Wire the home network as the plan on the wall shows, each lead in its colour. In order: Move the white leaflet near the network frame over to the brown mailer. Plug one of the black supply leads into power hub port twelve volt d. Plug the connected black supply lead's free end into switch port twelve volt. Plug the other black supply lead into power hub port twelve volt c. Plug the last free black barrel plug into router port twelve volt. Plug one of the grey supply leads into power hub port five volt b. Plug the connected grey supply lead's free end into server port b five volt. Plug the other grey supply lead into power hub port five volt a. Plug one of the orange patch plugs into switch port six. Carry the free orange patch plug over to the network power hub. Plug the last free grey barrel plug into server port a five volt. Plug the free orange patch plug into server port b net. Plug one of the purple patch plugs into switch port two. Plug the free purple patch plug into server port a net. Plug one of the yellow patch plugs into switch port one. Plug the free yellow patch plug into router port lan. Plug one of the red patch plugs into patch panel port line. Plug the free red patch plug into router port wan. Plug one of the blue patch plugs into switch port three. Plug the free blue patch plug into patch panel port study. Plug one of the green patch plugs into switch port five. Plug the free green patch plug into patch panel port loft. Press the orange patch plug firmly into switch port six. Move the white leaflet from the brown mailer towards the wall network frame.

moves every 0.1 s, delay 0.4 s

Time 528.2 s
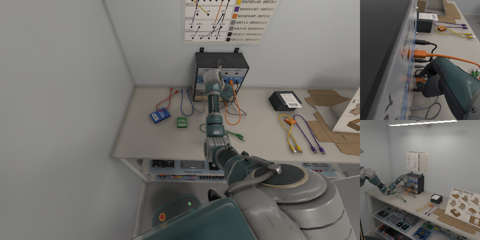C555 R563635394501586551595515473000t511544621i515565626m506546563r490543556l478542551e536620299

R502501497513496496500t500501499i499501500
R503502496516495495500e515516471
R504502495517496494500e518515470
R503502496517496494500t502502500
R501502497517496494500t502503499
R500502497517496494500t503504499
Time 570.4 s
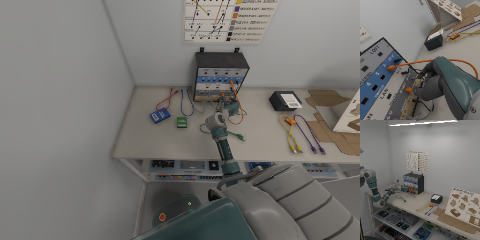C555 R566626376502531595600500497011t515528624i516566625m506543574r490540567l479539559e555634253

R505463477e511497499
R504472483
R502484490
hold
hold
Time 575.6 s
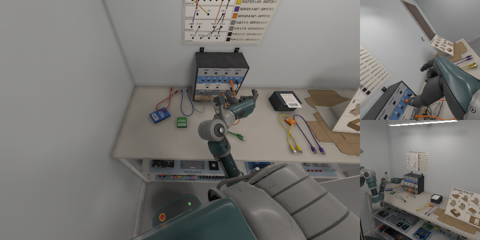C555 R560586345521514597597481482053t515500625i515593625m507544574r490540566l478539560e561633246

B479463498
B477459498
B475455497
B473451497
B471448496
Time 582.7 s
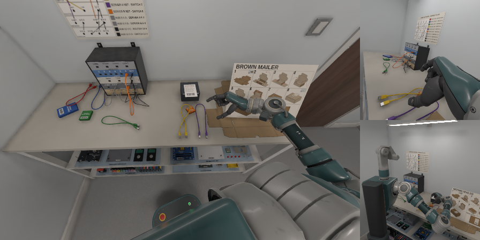C555 R539613344429571500444444562053t515500625i515593625m507544574r490540566l478539560e608595253

R499510500495485489500
R496512500493486488500
R494512500492487488500
R492512501492487487500e484503532
R491511501492487487500
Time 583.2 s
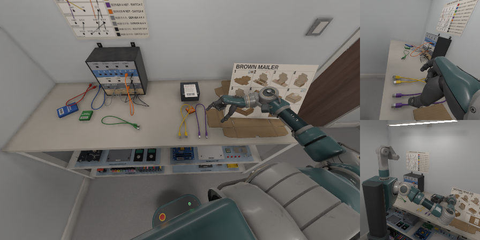C555 R542622343446581476420459544053t515500625i515593625m507544574r490540566l478539560e610587269

R490510501492487488500
R491509500492487488500
R491510499492488488500
R493517499495492492500
R495524499
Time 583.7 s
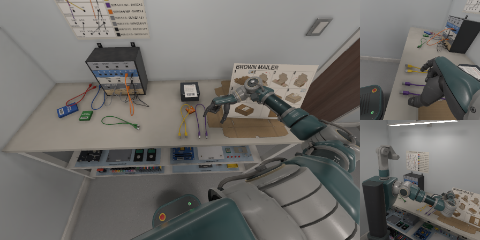C555 R541629343473585454405483526053t515500625i515593625m507544574r490540566l478539560e604584286

R498524498
R499518498
R499510499
hold
hold
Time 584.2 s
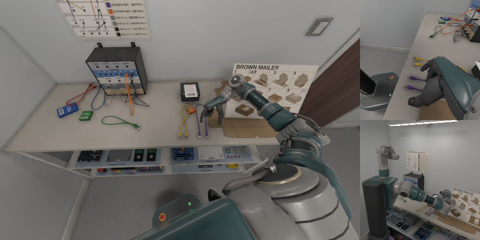C555 R538637343494582443401500511053t515500625i515593625m507544574r490540566l478539560e595590295

hold
hold
hold
hold
R499499498
hold
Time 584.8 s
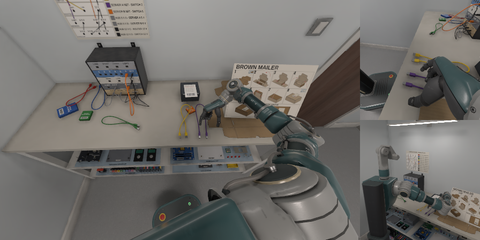C555 R538642343494582443401500511053t515500625i515593625m507544574r490540566l478539560e593592296

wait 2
R499506494499501500500t500503499i500495497
R498513488t500507495i500489489
R497519483499502500500t500511488i501487483
R496521481499503500500t501511484i502490486
R497522482498503500500t501509487i502491493
R498520485498503500500t501511493i501490498
R500516490t501510498i500495500
R501511495t501510499i500495500
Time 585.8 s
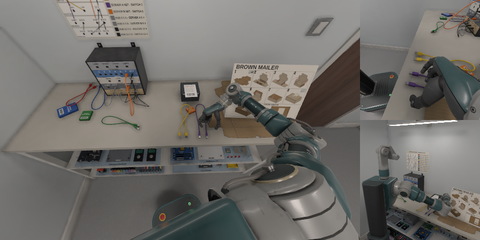C555 R537646339493581442401500512038t515509619i515581614m507544574r490540566l478539560e594593293

R503508498t500501500i500498500l500500499
R504508498t500504498i502490497m500500498r500500498l501500498
R503509497t501514494i503483492m500500497r500500497l501500497
R501508497t502523490i504479489m500500497r500500497
R501506497t500497502i498508504m500500502r500500502l500500502
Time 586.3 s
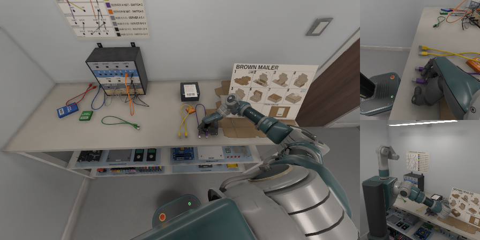C555 R536655333490580440401500516016t517525606i517569607m507544574r490540566l478539560e596596289

Rt500494503i498511506m500500502r500500502l499500502
Rt500492503i498512505m499500502r500500502l499500503
Rt500496501i499504501r499500502
Rt500499500i500499499m500500501l499500502
Rt500501500r499501502
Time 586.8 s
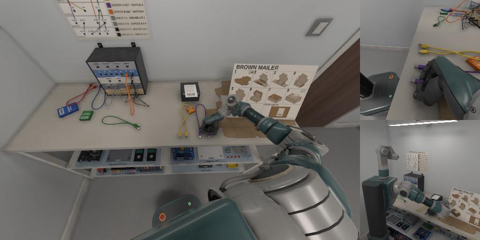C555 R538657334490581442401499516002t517534604i519557604m507543572r491540563l480539557e596596289

R500504496
R502502496t500501500r500501501
R503500496t500504500i500496500e498504499
Ri501495500r500500499l500500499
Rt500504500i501495500
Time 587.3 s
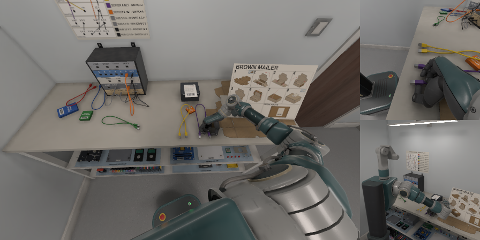C555 R538657334490581443401499516013t517527607i517566608m506543574r490540566l479539560e596596289

Ri501495500
Rt500502500i500495500
Rt500502500i500495500
Rt500503500i500495500
Rt500500499i500498499
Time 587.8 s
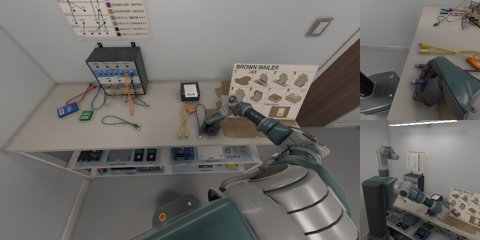C555 R539657334490581442401500516006t517531607i518562608m506543574r490540566l479539560e596596288

Rt501508495i502491495m500500498r500500498l500500498
Rt502516491i503485490m500500497r500500497
R500499497t503519489i504483488m500500497r500500497l501501497
R500494498t502518489i503483488m500500497r500500497
R500487498t502518489i503482488m500500497r500500497l501501498
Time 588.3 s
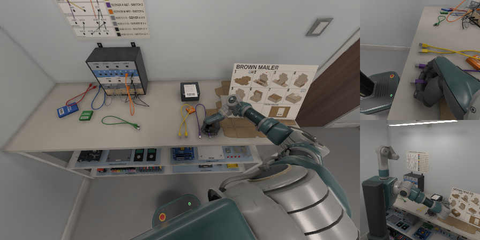C555 R539657334490580441401500516001t517534607i518556608m506543574r490540566l479539559e596596288

R500479499m500500497r500500497l500500498
R500471500501501501500m500500497r500500497l500500498
R501460502503502503500
R502450504505503505500m500500497r500501497l500501498
R503444504506503506500
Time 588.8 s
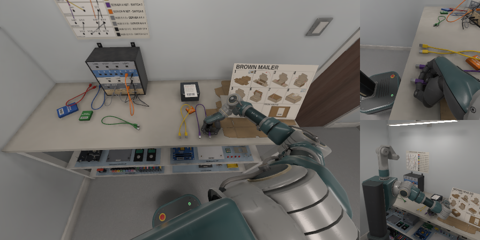C555 R539654333490580441401500516000t518535606i519556608m507544570r490540562l479540556e597595288

R503441505506503506500m500500497l500501498
R502441505506503506500e515471495
R502441505506503506500m500501498r500501499e513471495
R502441504506503506500e512468495
R503440504506503506500e510469495
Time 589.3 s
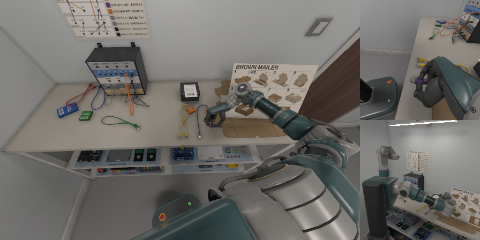C555 R539634335484583446402494519000t518535607i519555608m507544565r490541557l478541552e604584286

R503441504506503507500m500501500r500502499e507480494
R502442505506503507500
R502443506507504507500
R501443507507504507500
R500444507505502505500
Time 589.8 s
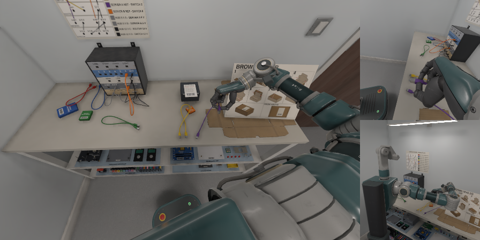C555 R541603339473586457405481523000t518535607i519555608m507545563r490542556l478542551e611567283

R498444509503501503500
R497445511
R496447512
R496448512
R494449513e483447511
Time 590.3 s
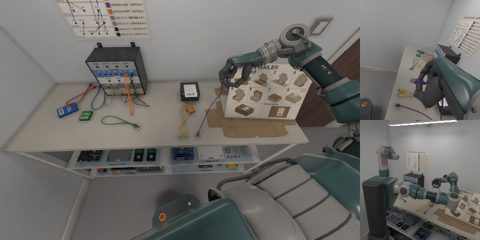C555 R541575343461586468409468526000t518535607i519555608m507545563r490543556l478542551e612562283

R494449514
R493450515
R493449515
R494453513
R495461510
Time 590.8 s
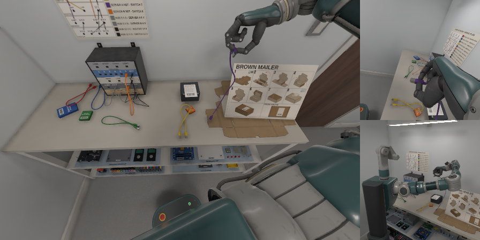C555 R540548350460586469409467526000t518535607i519555609m507545563r490543556l478542551e608530287

R496473506
R498487502
hold
hold
hold
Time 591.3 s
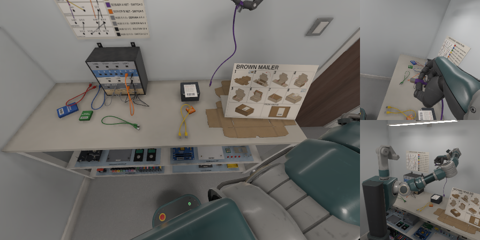C555 R537524358460586469409467526000t518535607i519555609m507545563r490543556l478542551e596511293

hold
hold
hold
hold
hold
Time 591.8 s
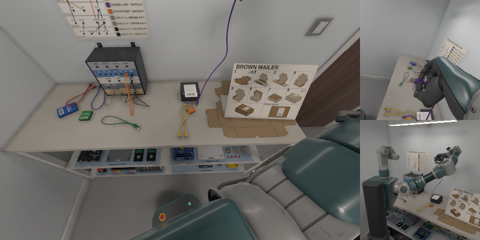C555 R537521359460586469409467526000t518535607i519555609m507545563r490543556l478542551e594510294

hold
hold
hold
hold
hold
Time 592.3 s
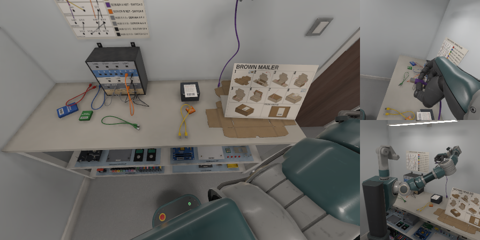C555 R537521359460586469409467526000t518535607i519555609m507545563r490543556l478542551e594510294

hold
hold
B501503500
R499500497 B505508501
B509515501
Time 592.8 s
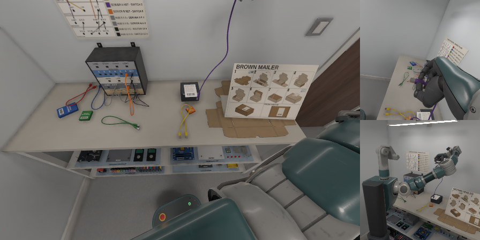C555 R537521359460586469409467526000t518535607i519555609m507545563r490543556l478542551e594510294

B514523502
B517531502
B521537503
B525543503
R500499498 B528548504
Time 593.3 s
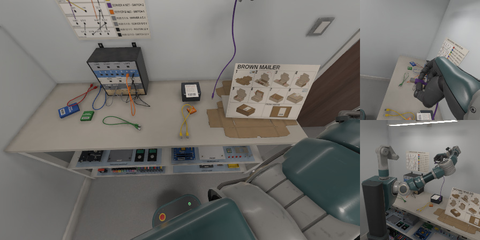C555 R536521359459586469409467526000t518535607i519555609m507545563r490543556l478542551e593510294

B531553504
B533557504
B535560504
B536563505
B537564505
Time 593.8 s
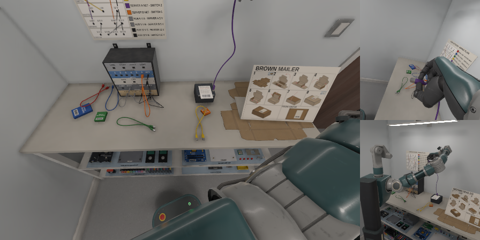C555 R536521359460586469409467526000t518535607i519555609m507545563r490543556l478542551e593509294

B538565505
B538565504
B537565505
B536563505
B534560505
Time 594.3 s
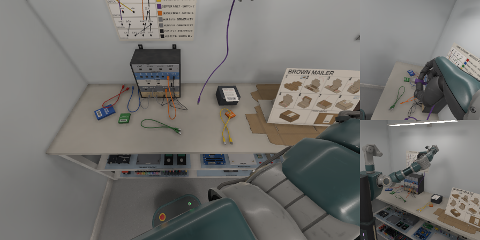C555 R537521359460586469409467526000t518535606i519555609m507545563r490543556l478542551e594510294

B532556504
B530551504
B527546503
B524541503
B520535502
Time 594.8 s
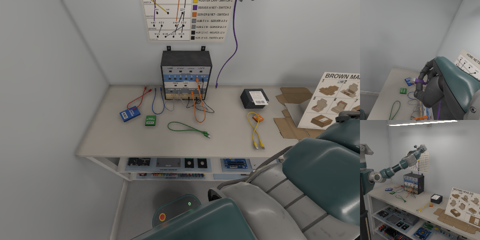C555 R537521359460586469409467526000t518535607i519555609m507545563r490543556l478542551e595510294

B517529502
B512521502
B508514501
B504506500
hold
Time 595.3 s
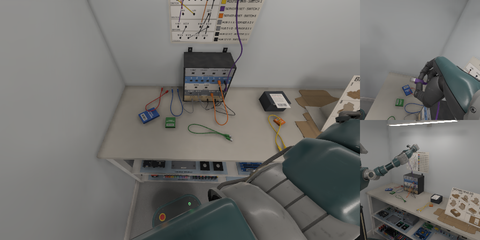C555 R538521359460586469409467526000t518535607i519555609m507545563r490543556l478542551e595510294

hold
hold
hold
hold
hold
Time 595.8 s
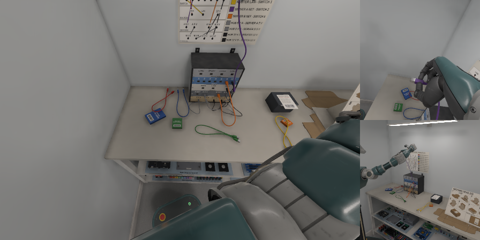C555 R538521359460586469409467526000t518535607i519555609m507545563r490543556l478542551e595510294

hold
hold
R497499499501496496500
R494499500501493492500
R490499501502489488500
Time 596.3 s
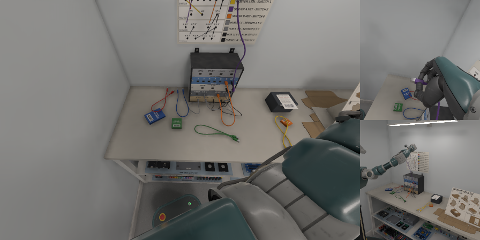C555 R537521359460586469409467526000t518535607i519555609m507545563r490543556l478542551e594510294

R490500502503487486500
R490499502504486486500
R491499501504487486500
R491499500505487486500
R491500500505486486500
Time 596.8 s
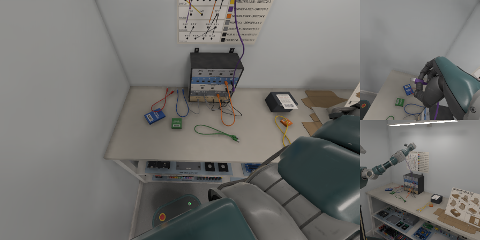C555 R536521360471590467405475518000t518535607i519555609m507545563r490543556l478542551e588505298

R490500500506486486500
R490500501507486486500
R491499500508486487500
R492500500508487487500e480496505
R492500499508487488500e486498505
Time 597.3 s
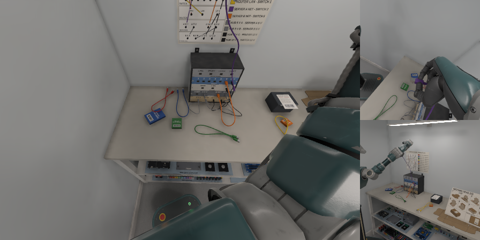C555 R533521362501596471400499493000t518535606i519555609m507545563r490543556l478542551e572498305

R491500500509486488500e490501505
R491501500510486488500e494502505
R490501500510487489500e496503504
R491501500511487490500e498502502
R491501500511487490500e499500500
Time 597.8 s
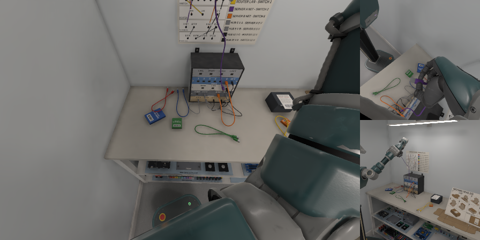C555 R530521363529595487407524471000t517535606i519555609m507545563r490543556l478542551e561495307

R491501500512486491500e500498498
R490501500512486491500e501496496
R491501500513486492500
R491501500513487493500
R492502500513487493500
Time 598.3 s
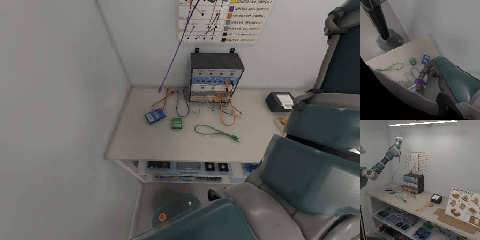C555 R527522366547587513423548457000t517535606i519555609m507545563r490543556l478542551e559495308

R492502500513486494500
R493502500514486494500
R493502500514487495500
R494502500511489496500
R495502500509491497500e510504499
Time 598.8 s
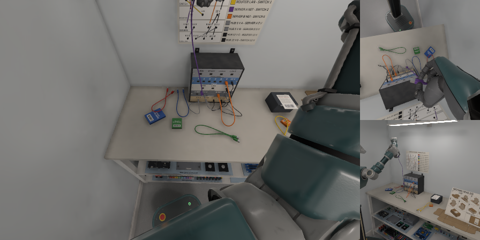C555 R522522368552574543443568453000t517535606i519555609m507545563r490543556l478542551e561492304

R496502500508491498500e511508502
R496502500507491498500e511507501
R495501500506489497500e508505500
R493501501505486496500
R492503502505483494500
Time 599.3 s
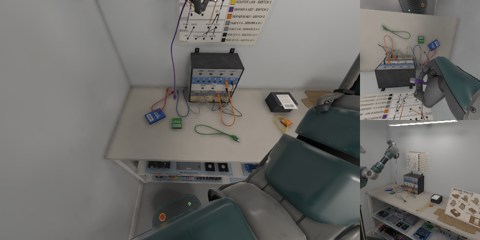C555 R519523370546558568459581459000t517535606i519555609m507545563r490543556l478542551e565491301

R493503503506482494500
R493504503507482495500
R493504503507482496500
R491505504507482496500
R489505506507481496500t504518490i504482486e512511504
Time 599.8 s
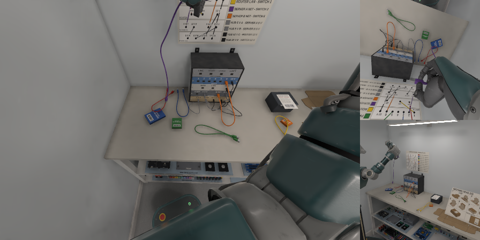C555 R516524372532548582473588460000t517535606i519556609m507545563r490543556l478542551e569493301

R488505506508481497500e513513505
R490505506507483498500
R494503503505489499500
hold
hold
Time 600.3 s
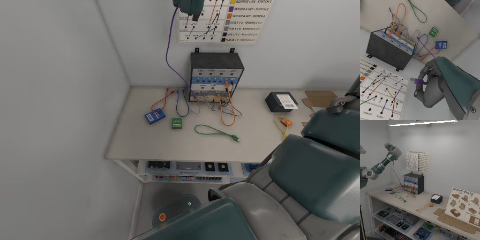C555 R511526376507535593493594465000t517535606i519556609m507545563r490543556l478542551e575496301

hold
R495502502503493500500
R492504505507486500500
R491506507508482500500
R490505507508481500500
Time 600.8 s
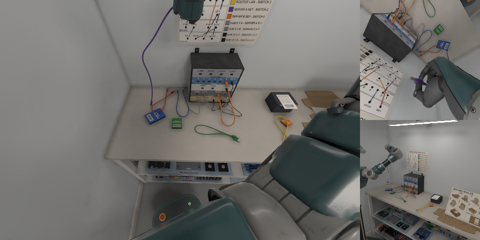C555 R508528378491528595500596471000t519535607i519555608m507545563r490543556l478542551e578500301

R489506508508481501500t501518489
R488506508509482502500
R489508508508482503500e516525504
R491508507508481504500
R492510506507481504500
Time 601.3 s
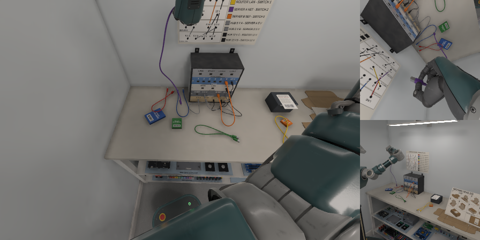C555 R503530381470519593505598481000t519535607i519555608m507545563r490543556l478542551e583505302

R493510506507481505500
R492513506506481505500
R493517505505483506500
R493528503502489506500
R495539500498496505500
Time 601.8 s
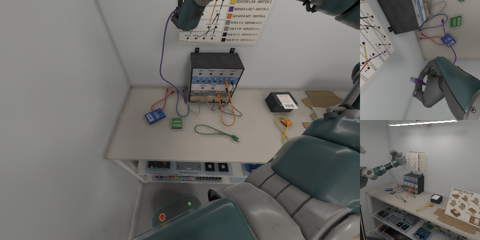C555 R497533385441504580503600497000t519535607i519555608m507545563r490543556l478542551e590516303

R497547496497499503500
R500548494497500503500
R502548493496500503500e504507499
R502547493496500503500e502504500
R504547492496501503500e501503500
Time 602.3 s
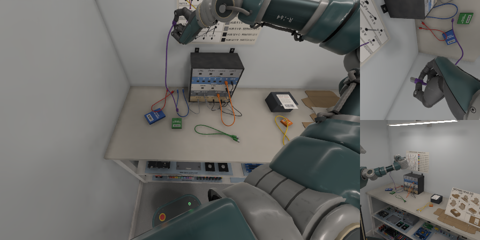C555 R493545387424494565493600502000t519535607i519555608m507545563r490543556l478542551e594526305

R507548489495501503500e503506499
R513544483493502501500
R519541478489503499500
R525537473486504497500
R528533471485505496500
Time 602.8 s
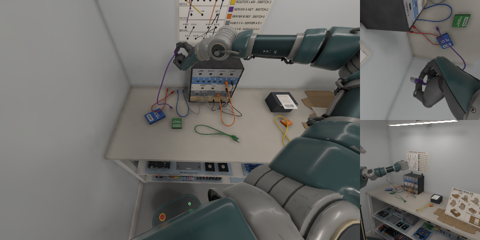C555 R495570385425494566488599495000t519535607i519555608m507545563r490543556l478542551e595530305

R529530471483505496500
R529529474483504496500t500518489i504482487
R528527482488501496500
R528524492496497496500
R528520504504493497500
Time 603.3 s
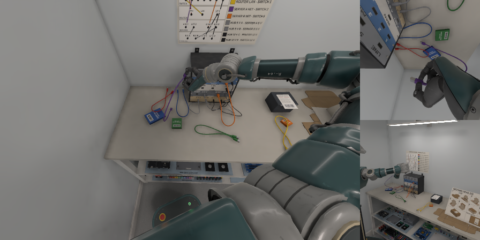C555 R506591374429508570488597477000t519535607i519555608m507545563r490543556l478542551e603536299

R527518512510491497500
R524515516512490498500
R519512518512489498500
R514510520510490499500
R509509522508493499500
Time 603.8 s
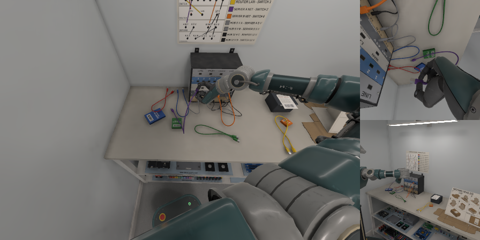C555 R520605368429522567494593464000t517535607i519555609m507545563r490543556l478542551e610547289

R502507523503496499500e484483524
R496505522e480483528
R493503519499499500500e481488525
R493503514499500500500e486493517
hold
